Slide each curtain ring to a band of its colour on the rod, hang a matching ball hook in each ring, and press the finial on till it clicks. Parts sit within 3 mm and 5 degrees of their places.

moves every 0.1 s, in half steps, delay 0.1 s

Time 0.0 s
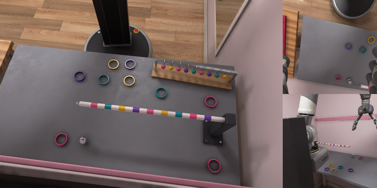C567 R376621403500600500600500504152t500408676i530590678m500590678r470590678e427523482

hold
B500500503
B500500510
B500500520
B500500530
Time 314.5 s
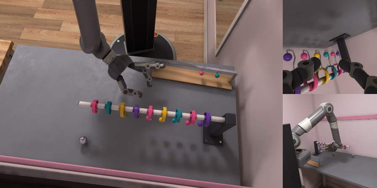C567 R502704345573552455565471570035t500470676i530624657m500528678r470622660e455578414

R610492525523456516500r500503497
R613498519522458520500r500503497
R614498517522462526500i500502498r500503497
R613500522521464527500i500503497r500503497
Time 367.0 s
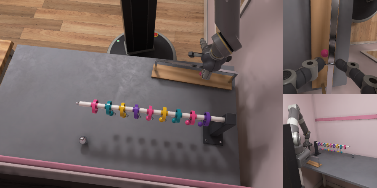C567 R571713373504598520518479596020t500478676i530625657m500521679r470624657e545572420

Rt500505498i500495505m500487496r500493506
R500498500501500499500t500507497i500491508m500486495r500493506
R499484499507500498500m500487496r500492506
R499470499515500498500i500492506r500492506
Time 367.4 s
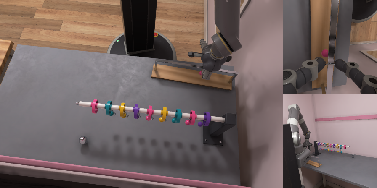C567 R571712373504598521517478596018t500478676i530618663m500519678r470618662e544571420

R502468510522500496500i500492506r500492506
R504472522527500495500i500492505m500489496r500492505
R504460522522500496500i500493504r500492505
R502442515515500498500r500492505
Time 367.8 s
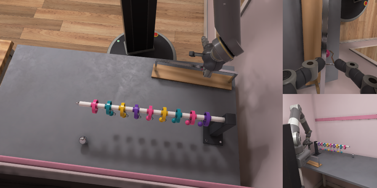C567 R572706376507593535517464592018t500478675i530610669m500519678r470610668e541572417

R500426508i500494504r500492505
R496422502504498501500i500493504r500493504
R471446496503486508500e488484510
R443478491502472518500i500498501e499502499
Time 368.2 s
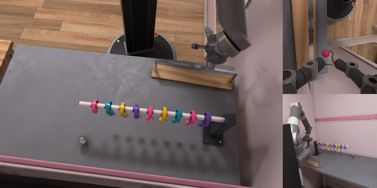C567 R572691378507591541516458589018t500478675i530603673m500519678r470601674e537567421

R417502484501464523500i500498501r500498500
R401514478497464521500
R393516475492468517500r500498501e523500513
R390512470488472513500r500498501e538496529
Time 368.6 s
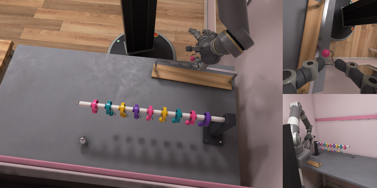C567 R551690374482590539498460592018t500478675i530599675m500519678r470597675e539567422

R391506465482478508500e538494535
R391504463480484504500e536494535
R389504461477488501500e533498530
R391506460476490500500e531506520
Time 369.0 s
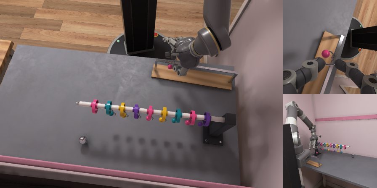C567 R530691367473593526487469594018t500478675i530598675m500519678r470595676e545566427

R392510458476494500500e519510503
R392520458477500501500e508516485
R393534460479508505500e507532471
R399546462481512509500e504542457
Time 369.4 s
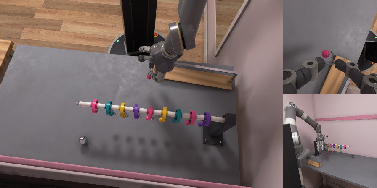C567 R506694358474596510483485597018t500478675i530598675m500519678r470595676e548568427

R405558465484518512500
R412570469487526515500
R428582472488528516500
R448586477491526516500
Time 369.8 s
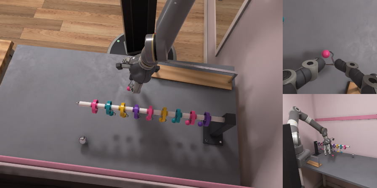C567 R485706350467594504498495600018t500478675i530598675m500519678r470595676e548580415

R477578487495518512500
R505564494497508506500
R524544497
R532528497
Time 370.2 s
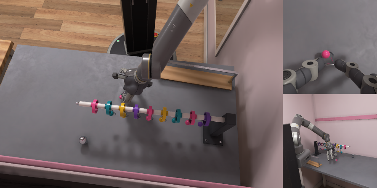C567 R479723347460591506512499599018t500478675i530598675m500519678r470595676e551598406

R535524497
R534526496
R529526494
R527526497
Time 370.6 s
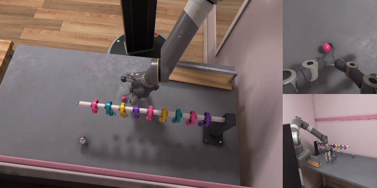C567 R487729346459591505512500599018t500478675i530598675m500519678r470595676e555603407

R517516499
hold
hold
hold
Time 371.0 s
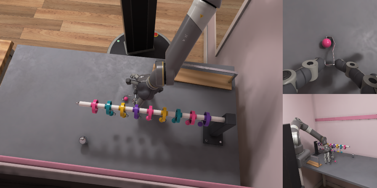C567 R491733346459591505512500599018t500478675i530598675m500519678r470595676e557606407

Rt500504498m500494498
R497498500t500501500m500499500
Rt500499500m500501500
R497496500t500497500m500502500
R494488500501502501500t500496500m500503500
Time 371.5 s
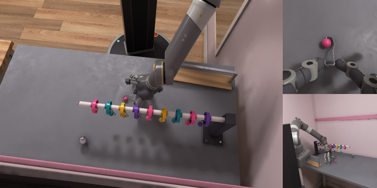C567 R490732346459591505512500599021t500477676i530598675m500521678r470595676e557605407

R492482500504506501500t500492500i500506497m500508500r500507497
R487488499509510502500i500515491m500508500r500517491
R482496499510514504500i500519487r500522486
R483502498510512504500i500517488r500519487
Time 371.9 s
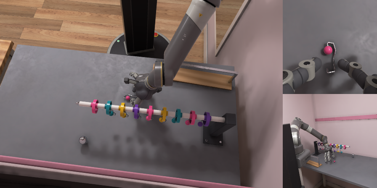C567 R488730346459591510516497599033t500471676i530604672m500527678r470602673e556606406

R487500499509510502500i500512490r500513490
R492500500i500507494r500508494
R497500500501502501500i500503497
Ri500503497r500502498
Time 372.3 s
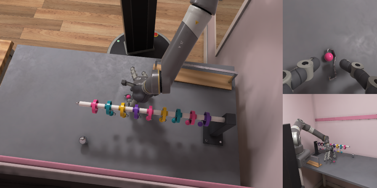C567 R485730346458589518524491597038t500469676i530620661m500530678r470622659e553610403

Rr500501499
R499502499
R493516502i500503497
R490530505i500503497
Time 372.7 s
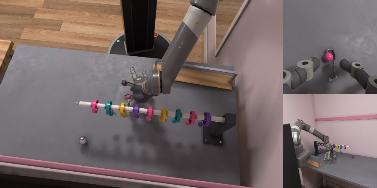C567 R485730346458589519524491597038t500469676i530619662m500530678r470624657e553610403

R487534505i500506494e490514491
R487532505
R492518503499498499500
R497506503
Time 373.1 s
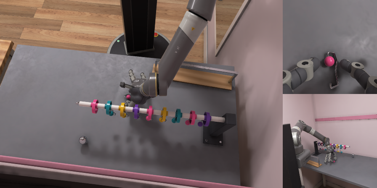C567 R483737347458589519524491597038t500469676i530618663m500530678r470624657e551614401

R501500501500500500500
R500500500
hold
Rt500503500m500495500
